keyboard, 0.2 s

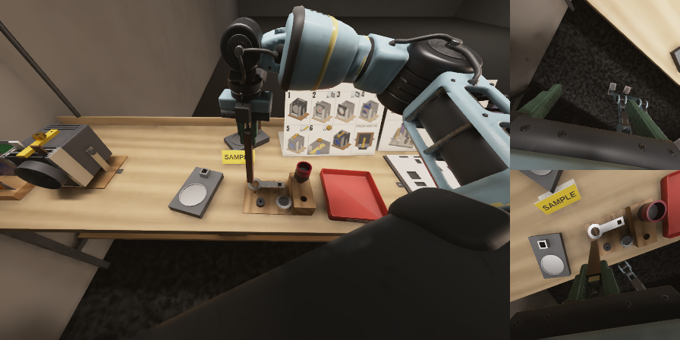R -18 287 364, 2 100 -1, 98 -2 -17, 19. L -552 201 33, 0 100 0, 92 0 38, 110. Base. Head -22 48. Camera 1344, 0 75 66, 100 0 0

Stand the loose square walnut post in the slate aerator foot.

R> a44 f3 w13 e2 x19
